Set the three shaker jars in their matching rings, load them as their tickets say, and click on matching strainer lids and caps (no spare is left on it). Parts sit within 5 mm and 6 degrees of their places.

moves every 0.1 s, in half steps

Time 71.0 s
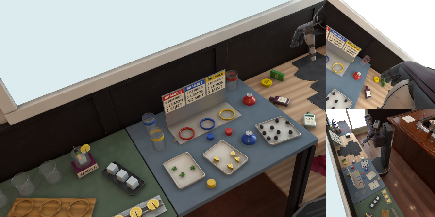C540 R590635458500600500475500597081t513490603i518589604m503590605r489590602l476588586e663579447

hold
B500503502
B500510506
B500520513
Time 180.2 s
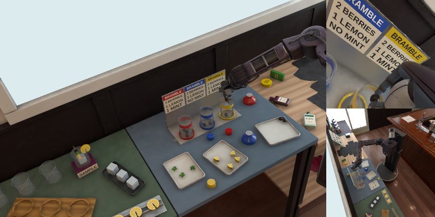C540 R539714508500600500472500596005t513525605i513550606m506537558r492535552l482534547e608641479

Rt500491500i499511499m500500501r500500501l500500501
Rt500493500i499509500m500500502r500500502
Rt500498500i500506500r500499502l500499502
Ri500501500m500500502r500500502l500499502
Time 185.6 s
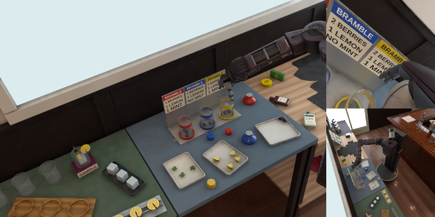C540 R538705507500600500472500596075t513496604i520582606m505585605r492534555l482533550e609637478

R458484472t500514501i500489500m500488500
R441484450500498500500t500512500i500490500m500488500
R435488426500494500500t500513500i500488500m500488500
R440496409500492500500t500513500i500489500m500488500
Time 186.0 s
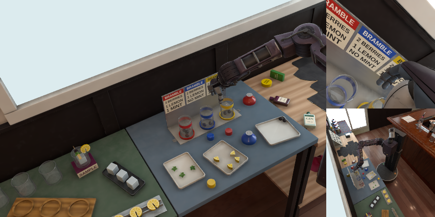C540 R528703499500600500470500595049t513509605i520570606m505571605r492534555l482533550e599636475

R450504399500492500500t500506500m500492500
R457512394500492500500t500503500i500499500m500498500r500500499l500500499
R465520394500490500500t500503500i500496500m500495500r500500501l501500500
R473528393500490500500i500497500m500498500r500500499
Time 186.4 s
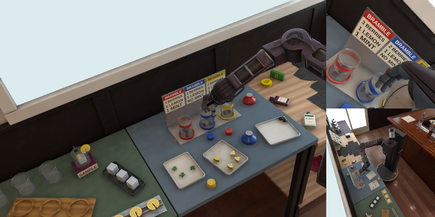C540 R517706475500600500463500593033t513517605i520562605m505563605r492534555l482533549e589637470

R482536395500490500500t500501500i500498500r500500501l500500501e454508471
R490546396500492500500t500503499i500498499m500498499
R500554400500492500500t500501500i500499500m500498500
R511564413500494500500
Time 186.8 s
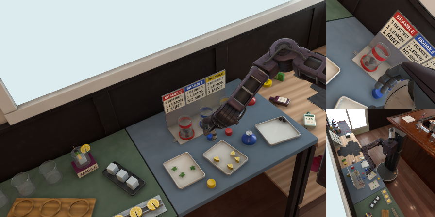C540 R515715456500600500458500591028t513519604i520560605m505560605r492534556l482533550e579640464

R520564431498496500500t500499500e466518472
R521554451
R518540469
R511522485
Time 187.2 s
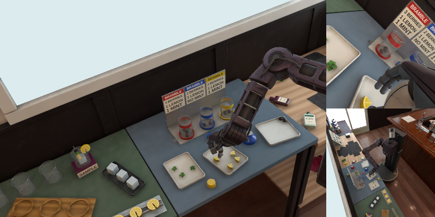C540 R519727445500600500457500590029t513519604i520560605m505560605r492534556l482533550e574645459

hold
hold
R500504500502516500500
R498512502502528500500e481510481
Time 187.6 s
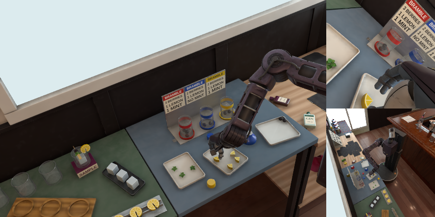C540 R520728445500600500463500593029t513519604i520560605m505560605r492534556l482533550e573646459

R498520500500522500500e483512483
R500526498e494524494
R500530500e498530500
R500528500
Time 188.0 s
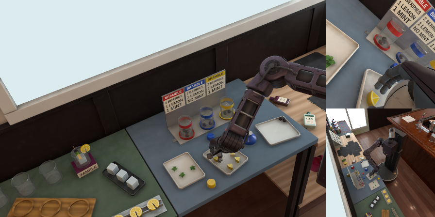C540 R519734445500600500470500595029t513519604i520560605m505560605r492534556l482533550e571651457

R500516498
hold
R502500498
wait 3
Rt500504500i500495500m500495500
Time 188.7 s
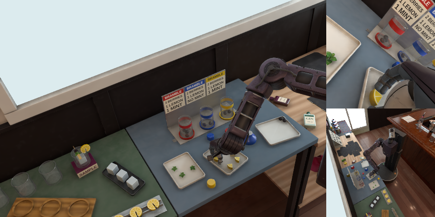C540 R519735445500600500469500595029t513519604i520560605m505560605r492534556l482533550e570652457

hold
Rt500504500i500494500m500495500
Rt500504500i500494500m500495500
Rt500504500i500494500m500495500
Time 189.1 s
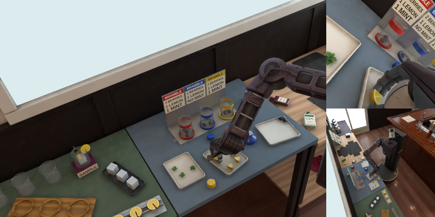C540 R519735445500600500469500595018t513523604i520553606m505554605r492534556l482533550e570652457

Ri500494500m500495500
Rt500501500i500498500m500499500
Rt500504499i500498499m500499499r500500499l501500499
Rr500500498l501500498
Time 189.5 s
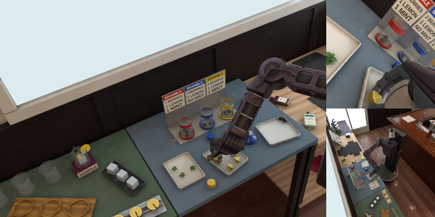C540 R519735445500600500469500595015t513523605i520550606m505551606r492534556l482533550e571652457

Rt501506499i500497499m500497499r500500497
Rl500500498
hold
hold
R500480498
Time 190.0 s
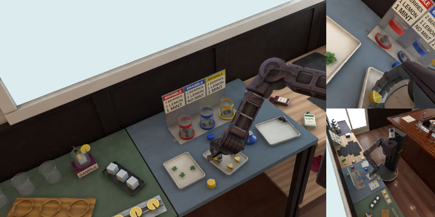C540 R519735445500600500469500595014t513524605i520550606m505551606r492534553l482533547e570652457

R500456500e500460500
R503430510502498500500e508426504
R507416522502494500500e523422515
R515416543500490500500e546428531
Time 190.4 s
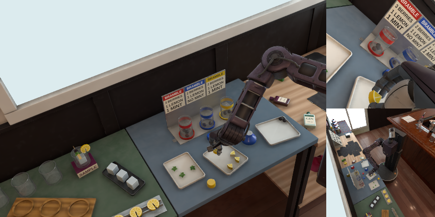C540 R520723447500600501468499595014t513524605i520550606m505551606r492534553l482533547e573640458

R520420563500486500500
R525436575500484500500e573454548
R527446583500484500500e579470549
R527456588500486500500
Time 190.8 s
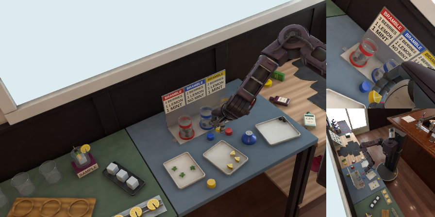C540 R525709462500600500458500591014t513524605i520550606m505551606r492534553l482533547e587630467

R528464594500486500500
R528470596500486500500
R530476596502486500500e574504532
R530480596502486500500e572522532
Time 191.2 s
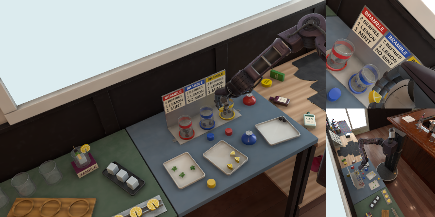C540 R530703480500600500450500586014t513524605i520550606m505551606r492534553l482533547e604628474

R530488596500486500500e568528528
R530496598500486500500e555526521
R528510590502486500500
R520536565
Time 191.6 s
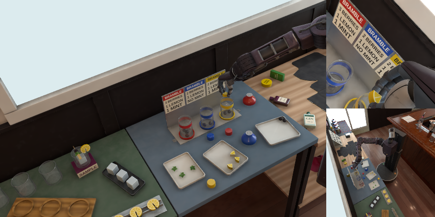C540 R538702503500600500440500580014t513524605i520550606m505551606r492534553l482533547e615633479

R510558531
R503558510
R500542500500500500500
R500522496
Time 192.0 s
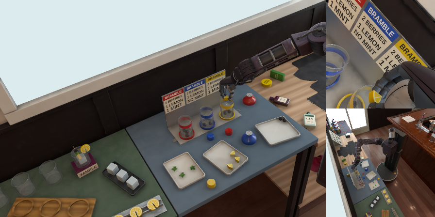C540 R539713508500600500439500579014t513524605i520550606m505551606r492534553l482533547e615640480

hold
hold
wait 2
Rt501504499m500498499r500500499
Rt500501500i500499500m500499500
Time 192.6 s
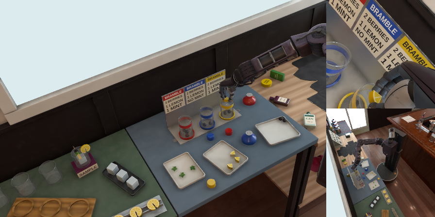C540 R539714508500600500439500579014t513524605i520550606m505551606r492534553l482533547e615641480

Rt500499500i500501500m500501500r500500501
Rt500497500i500503500m500504500r500500501
Rt500495500i500506500m500506500
Rt500493500i500510500m500509500r500500501l500500501
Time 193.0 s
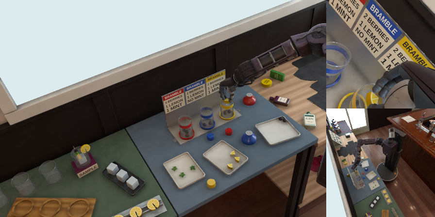C540 R539714508500600500439500579020t513521605i521553606m505555606r492534553l482533547e615641480

Rt500497500m500506500r500500502
Rl500500501
Ri499501500l500500501
Rl500500502
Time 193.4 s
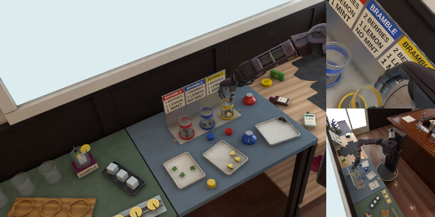C540 R539714508500600500439500579030t513518605i520561606m505561606r492534555l482533549e615641480

Rr500500501
hold
R500494498
R500478498
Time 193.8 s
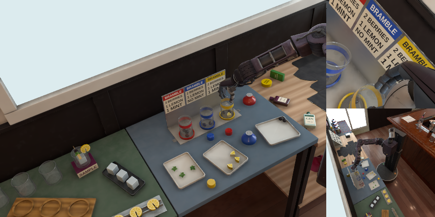C540 R539713508500600500439500579030t513518605i520561606m505561606r492534556l482533550e615641480

R498458494
R482454469500498500500
R464458442500494500500
R453476421500492500500
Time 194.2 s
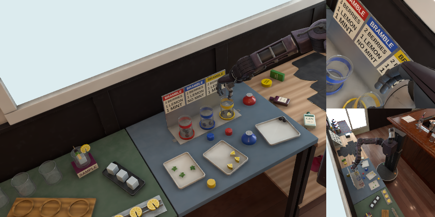C540 R535705502500600500438500578030t513518605i520561606m505561606r492534556l482533550e613636479

R446488411500492500500e451484485
R446500409500492500500e443490481
R444506407500490500500
R444510407500490500500
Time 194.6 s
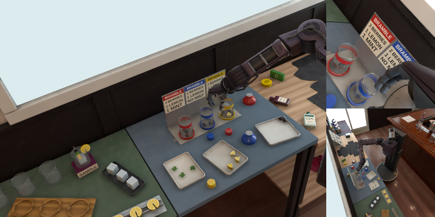C540 R524705484500600500433500574030t513518605i520561606m505561606r492534556l482533550e602634475

R446512409500492500500
R446514409500492500500
R446518409500490500500
R444522409500490500500
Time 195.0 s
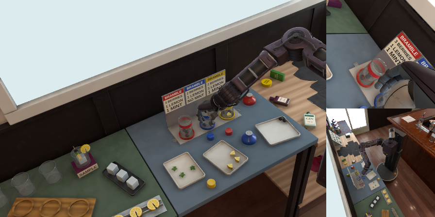C540 R512708465500600500428500570030t513518605i520561606m505561606r492534556l482533550e588636470

R446528411500492500500
R449534413500492500500
R451542415500490500500
R455552425
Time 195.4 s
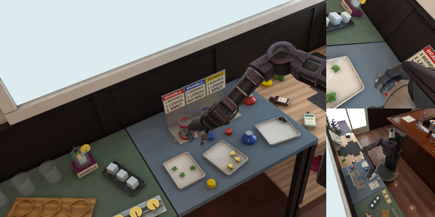C540 R501715448500600500424500565030t513518605i520561606m505561606r492534556l482533550e575643460

R462558436e455562459
R475556457500500502500
R489548477e493564488
R498528492e504544500
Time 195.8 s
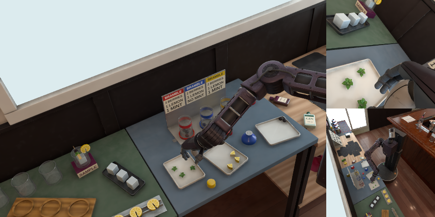C540 R495726438500600500423500564030t513518605i520561606m505561606r492534556l482533550e568655454

hold
hold
hold
hold
hold
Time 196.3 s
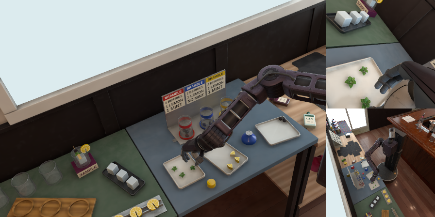C540 R495728438500600500423500564030t513518605i520561606m505561606r492534556l482533550e569658454

R500518498e504524500
R500536496e504546496
R500540496e504548494
R500530498e506534496
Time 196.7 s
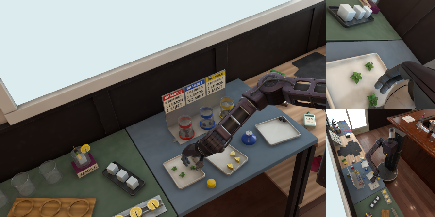C540 R495734438500600500423500564030t513518605i520561606m505561606r492534556l482533550e569665453

R502516498
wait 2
R500500498
hold
Rt500506500i500493500m500494500
hold
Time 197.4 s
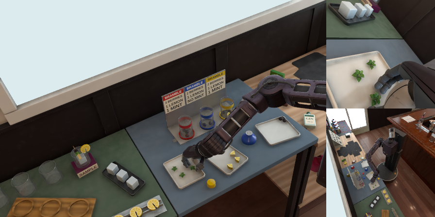C540 R495736438500600500423500564030t513518605i520561606m505561606r492534556l482533550e569667453

Rt500506500i500493500m500494500
Ri500498499
Rt500504499i500497499m500498499r500500499l500500499
Ri500497499m500498499r500500498l500500498
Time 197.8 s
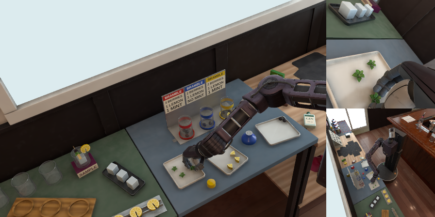C540 R495736438500600500423500564017t513524605i520553605m505554606r492534556l482533550e569667453

hold
hold
R500486498t500499500i500501500r500500502l501500501e504504504
R500472498t500501500i500501500r500500501e506504508
